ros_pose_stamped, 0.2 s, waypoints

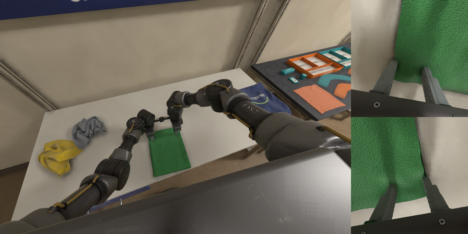R 546 -125 839, 1 0 -100, 100 0 1, 46. L 543 39 839, 1 0 -100, -100 0 -1, 42. Base. Head -14 54. Camera 120 -18 1603, 56 -14 -81, -25 -97 0
right_pose: {position: {x: 0.5456, y: -0.1250, z: 0.8389}, orientation: {x: 0.707, y: 0.707, z: 0.002, w: 0.003}}
right_gripper: {position: 0.0456}
left_pose: {position: {x: 0.5433, y: 0.0389, z: 0.8389}, orientation: {x: -0.707, y: 0.707, z: -0.002, w: 0.003}}
left_gripper: {position: 0.0422}
base: {forward: 0.0000, left: 0.0000, turn_left: 0.000}
head: {pan: -0.248, tilt: 0.950}

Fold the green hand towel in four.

right_pose: {position: {x: 0.5433, y: -0.1255, z: 0.8367}, orientation: {x: 0.708, y: 0.707, z: 0.002, w: 0.003}}
right_gripper: {position: 0.0427}
left_pose: {position: {x: 0.5403, y: 0.0387, z: 0.8357}, orientation: {x: -0.707, y: 0.707, z: -0.002, w: 0.003}}
left_gripper: {position: 0.0392}
head: {pan: -0.249, tilt: 0.950}
